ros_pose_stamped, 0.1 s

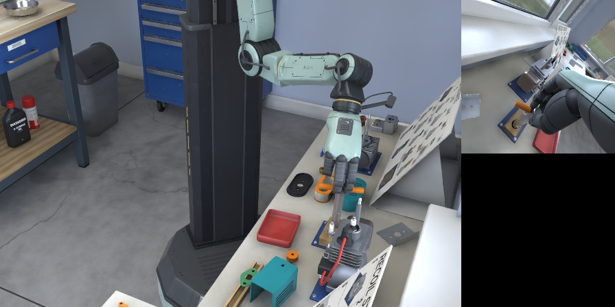R 578 70 148, -1 -4 -100, 85 -53 2, 11, tips 20 40 149, 31 69 150, 8 71 150, -13 52 68. Camera 1486 -505 887, -80 27 -53, 31 95 0
pose: {position: {x: 0.5784, y: 0.0697, z: 0.1484}, orientation: {x: 0.875, y: 0.484, z: -0.012, w: 0.016}}
gripper: {position: 0.0106}
thumb: {thumb_x: 0.0202, thumb_y: 0.0400, thumb_z: 0.1487}
index: {index_x: 0.0312, index_y: 0.0686, index_z: 0.1495}
middle: {middle_x: 0.0080, middle_y: 0.0709, middle_z: 0.1499}
ring: {ring_x: -0.0133, ring_y: 0.0517, ring_z: 0.0676}

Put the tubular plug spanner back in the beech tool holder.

pose: {position: {x: 0.5773, y: 0.0694, z: 0.1398}, orientation: {x: 0.875, y: 0.484, z: -0.013, w: 0.015}}
gripper: {position: 0.0000}
thumb: {thumb_x: 0.0218, thumb_y: 0.0584, thumb_z: 0.1428}
index: {index_x: 0.0297, index_y: 0.0610, index_z: 0.1470}
middle: {middle_x: 0.0074, middle_y: 0.0594, middle_z: 0.1449}
ring: {ring_x: -0.0133, ring_y: 0.0511, ring_z: 0.0675}
